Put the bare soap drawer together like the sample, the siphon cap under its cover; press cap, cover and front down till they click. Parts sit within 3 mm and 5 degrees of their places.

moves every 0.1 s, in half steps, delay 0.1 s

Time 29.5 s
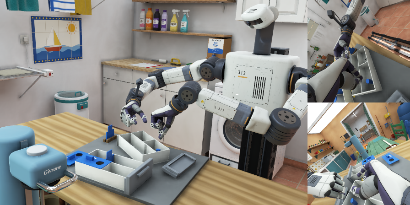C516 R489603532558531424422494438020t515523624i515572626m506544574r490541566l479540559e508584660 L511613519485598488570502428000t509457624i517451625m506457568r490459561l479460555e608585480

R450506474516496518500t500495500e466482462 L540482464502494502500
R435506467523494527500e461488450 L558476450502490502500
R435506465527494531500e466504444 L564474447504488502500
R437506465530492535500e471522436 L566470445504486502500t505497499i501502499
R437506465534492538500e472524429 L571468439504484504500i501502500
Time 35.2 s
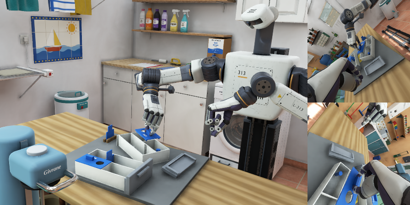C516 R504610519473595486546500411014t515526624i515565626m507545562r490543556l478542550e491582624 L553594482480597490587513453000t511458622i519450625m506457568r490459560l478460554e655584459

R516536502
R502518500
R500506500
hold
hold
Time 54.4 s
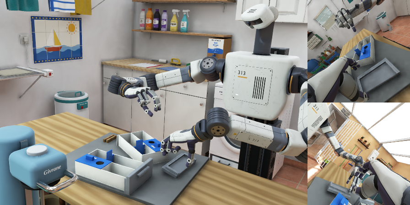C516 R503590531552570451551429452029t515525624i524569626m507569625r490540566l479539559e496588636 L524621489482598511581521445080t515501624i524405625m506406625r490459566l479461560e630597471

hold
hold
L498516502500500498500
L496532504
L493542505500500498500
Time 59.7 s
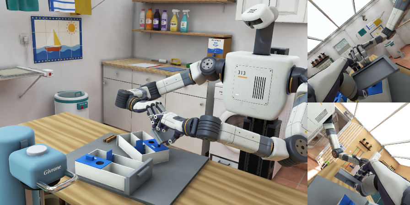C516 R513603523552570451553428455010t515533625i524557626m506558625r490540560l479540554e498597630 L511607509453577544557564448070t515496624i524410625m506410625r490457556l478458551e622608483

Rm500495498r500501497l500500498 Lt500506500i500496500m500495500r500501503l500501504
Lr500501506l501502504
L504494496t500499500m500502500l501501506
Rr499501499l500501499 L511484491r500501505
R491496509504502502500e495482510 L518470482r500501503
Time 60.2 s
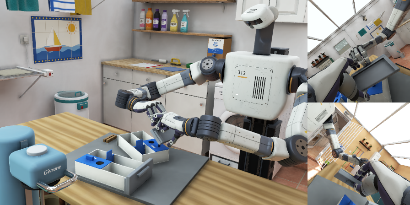C516 R513603523552570451553428455010t515533625i524557626m506558625r490541557l479540552e498597630 L512605508453577544557564448081t515502624i524406625m506406625r490459564l479461558e623608482

R477486524509504507500 L525462477t500499500r500500502
R457478542520508516500r500501499l500501499 L527458475r500500501
R439478558533514526500 L527456477
R432480567543520533500 L520466482
R435484565545520533500 L511484491
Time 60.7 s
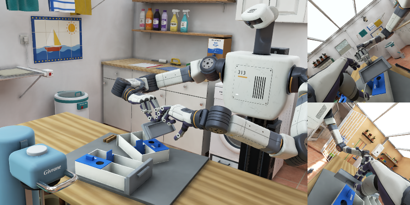C516 R501600534536586463558449437010t515533625i524557626m506558625r490542556l478542551e496582639 L518596502453577544557564448080t515501624i524406625m506406625r490460566l479461559e627604477

R437488562545520533500 L502496498
R435490559546520535500
R433500561546520535500
R431514563545520533500
R444528552533516526500
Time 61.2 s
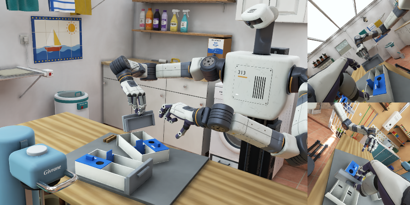C516 R484600551505600496553494416010t515533625i524557626m506558625r490542556l478542551e495571644 L518595502453577544557564448080t515501624i524406625m506406625r490460566l479461559e627604477

R466536533520508516500
R489532513509502507500
R498518502
hold
hold
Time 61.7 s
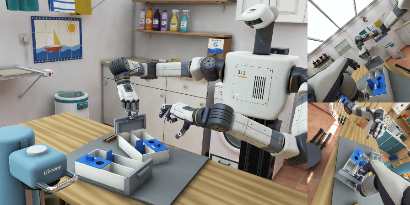C516 R479605555498600506550506414010t515533625i524557626m506558625r490542556l478542551e496571645 L518595502453577544557564448080t515501624i524406625m506406625r490460566l479461559e627604477

hold
R502498502500502502500
R502498502500506502500
R502502504500506502500
R502506502
R502512502t500512496i498493497m500496498r500501500
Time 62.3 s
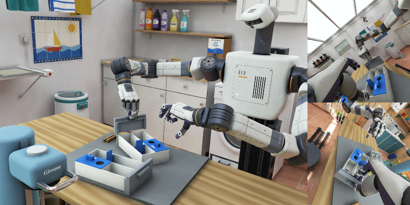C516 R479606556497600506547507412010t515533625i524557626m506558625r490542556l478542551e496569647 L518595502453577544557564448080t515501624i524406625m506406625r490460566l479461559e627604477

R500512498
R503508494
hold
R502502496
R500506498
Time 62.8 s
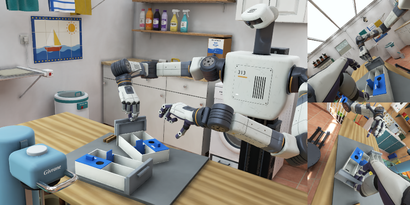C516 R479607555496600506547507412010t514533624i523557625m506558625r490543556l478542551e496570646 L518595502453577544557564448080t515501624i524406625m506406625r490460566l479461559e627604477

R500512500
R500516502
R500500498
hold
R498500496500500500500
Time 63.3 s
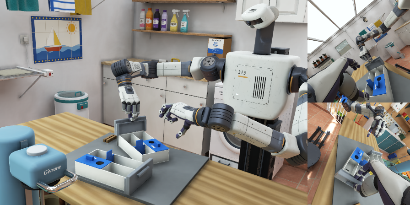C516 R480607555496600506547507412010t514532624i523556625m506558625r490543556l478542551e496570646 L518595502453577544557564448080t515501624i524406625m506406625r490460566l479461559e627604477

R500500500
hold
hold
R500498500t503513496
R500494500
R500490500
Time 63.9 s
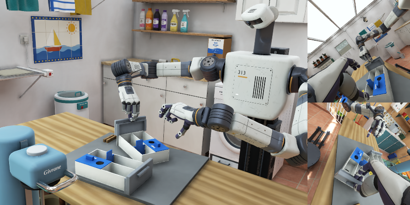C516 R480607555496600506547507412010t514532624i523556625m506558625r490543556l478542551e496570646 L518595502453577544557564448080t515501624i524406625m506406625r490460566l479461559e627604477

R500488502
R500492504504506502500
R499498506506510503500
R500506504
R500510502
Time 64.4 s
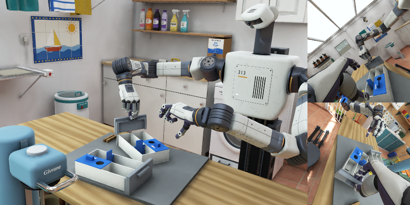C516 R479606556495600509543510410010t515532624i523557625m506558625r490543556l478542551e496569647 L518595502453577544557564448080t515501624i524406625m506406625r490460566l479461559e627604477

R502508498
R503504494
R503504494
R502504498
R500508502
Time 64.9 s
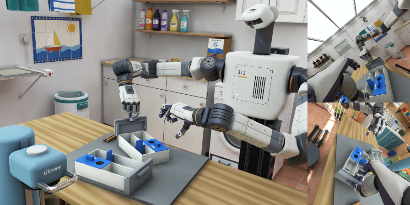C516 R480607555495600509543510410010t515532624i523557625m506558625r490543556l478542551e496570646 L518595502453577544557564448080t515501624i524406625m506406625r490460566l479461559e627604477

R500512502
R500516502502500500500
R500500500
hold
R498500500500500500500
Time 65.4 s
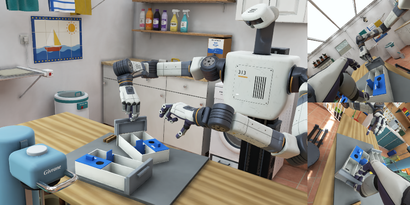C516 R480607555495599509543510410010t515532624i523556625m506557625r490543556l478542551e496570646 L518595502453577544557564448080t515501624i524406625m506406625r490460566l479461559e627604477

hold
hold
hold
R500498498
R500494500
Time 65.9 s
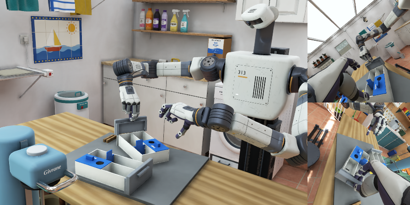C516 R480607555495599509543510410010t515532624i523556625m506557625r490543556l478542551e496570646 L518595502453577544557564448080t515501624i524406625m506406625r490460566l479461559e627604477

R500490500
R498492502502498502500
R496496502502494502500
R498504502
R498508500
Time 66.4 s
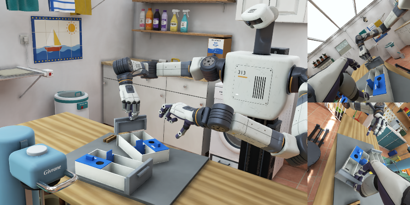C516 R479606556494599510545511411010t515532624i523557625m506558625r490543556l478542551e496570646 L518595502453577544557564448080t515501624i524406625m506406625r490460566l479461559e627604477

R502510498500500502500t501513496
R503506494
R504504496
R502504498
R500506500
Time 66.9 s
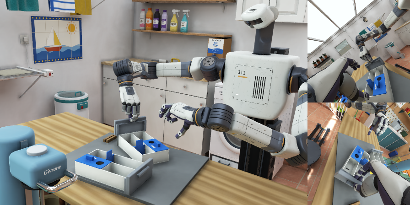C516 R480608555493599510545512412010t514532624i523557625m506558625r490543556l478542551e496571645 L518595502453577544557564448080t515501624i524406625m506406625r490460566l479461559e627604477

R498510502
R498512502
R500510502
hold
hold
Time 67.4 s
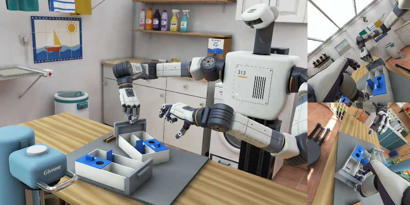C516 R479610555493599510545512412010t514532624i523557625m506558625r490543556l478542551e496571646 L518595502453577544557564448080t515501624i524406625m506406625r490460566l479461559e627604477

R500500500
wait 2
R500512500
R500530500
R500542500
R500542500
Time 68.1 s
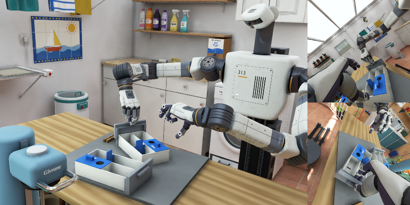C516 R479614555493599510545512412010t514532624i523557625m506558625r490543556l478542551e496571646 L518595502453577544557564448080t515501624i524406625m506406625r490460566l479461559e627604477

R500534500
R500524500
R500516500
R500522500
R500528500502500498500
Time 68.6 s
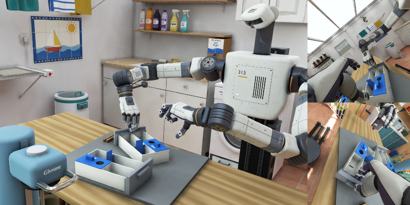C516 R479620555493599509545511411010t514532624i523556625m506557625r490543556l478542551e497572647 L519595502453577544557564448080t515501624i524406625m506406625r490460566l479461559e627604477

R500534500
R500536500
hold
hold
R500518500
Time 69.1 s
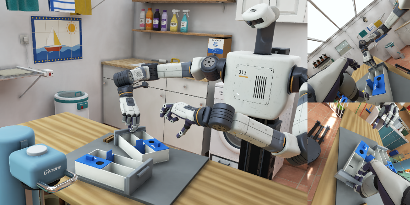C516 R480620555492599510545512411010t514530624i523554624m506556624r490543556l478542551e496573646 L519595502453577544557564448080t515501624i524406625m506406625r490460566l479461559e627604477

R500506500t502511498i500497499
R500500500t501503500i500499500m500499500
R502498500t500498500i500501500m500501500 L502496498500498500500
Rt500496500i500503500m500503500 L521484490498488496500
R502496500t500495500i500505500m500505500 L541472478497474492500
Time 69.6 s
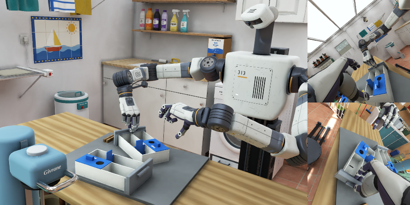C516 R480620555493599510545512412012t514529624i523556625m506557625r490543556l478542551e496573646 L519595502453577543558564449080t515501624i524406625m506406625r490460566l479461559e629604476

R502482500t500490500i500515500m500513500r500498503l500499503 L554464470497460488500
R502460498498504502500t501495500r500497504 L558462468498450484500
R503432490490512501500i501510501m500509501r500499505l501498506 L552464469498454486500
R506414479482522498500r500499503l500499503 L543468475499464490500
R513414455474532495500r500500502 L524480484
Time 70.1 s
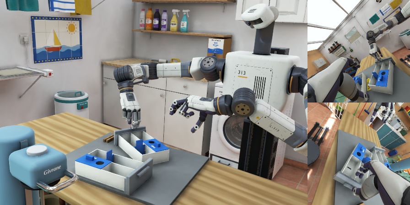C516 R480610554493600506541509409034t515522624i523571625m506570625r490541561l478540555e497569648 L531587494450583524578555471080t515501624i524406625m506406625r490460566l479461559e646599467

R521426434471536493500r500500502l500500502 L509492493500492498500
R522444430475530493500r500500502
R518462442482522496500r500500502
R512478467r500500502l501500502
R505494489r500500502
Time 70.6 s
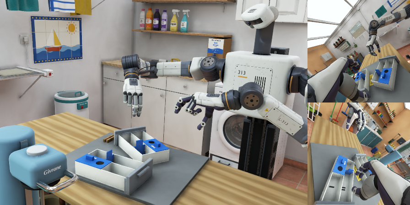C516 R485595539497599489517489402034t515522624i524571626m506571626r490541564l478540558e495571645 L533585492450584521581554476080t515501624i524406625m506406625r490460566l479461559e647598466

Rr500500502
Rl500500501 L500500500
hold
R500500500
hold
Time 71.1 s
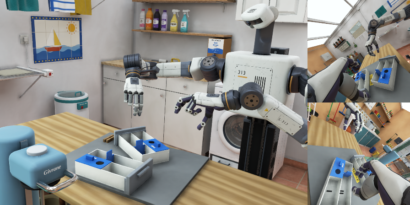C516 R485595538497599488517489402034t515522624i524571626m506571626r490541566l479539559e495571644 L533585492450584521581554476080t515501624i524406625m506406625r490460566l479461559e647598466

hold
hold
hold
hold
hold
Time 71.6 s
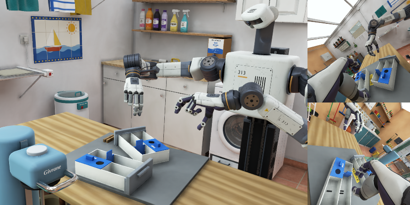C516 R485595538497599488517489402034t515522624i524571626m506571626r490541566l479539560e495571644 L533585492450584521581554476080t515501624i524406625m506406625r490460566l479461559e647598466

done
